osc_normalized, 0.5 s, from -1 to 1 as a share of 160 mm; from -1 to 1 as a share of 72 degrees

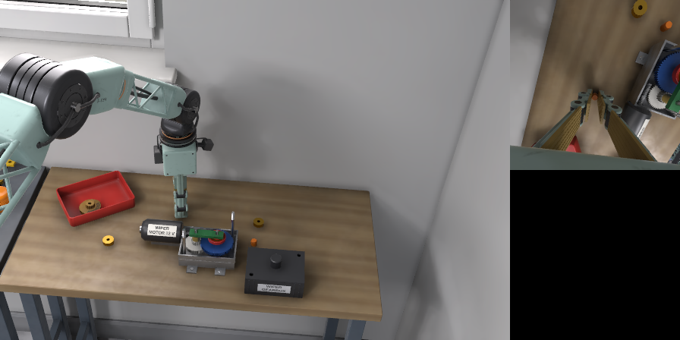R 944 -388 24, 0 0 -100, -98 -21 0, 15. Camera -290 -601 1237, 76 1 -65, 6 -100 5

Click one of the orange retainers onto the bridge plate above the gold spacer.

[-0.016, -0.006, 0.131, 0.000, 0.000, 0.000, 1.00]
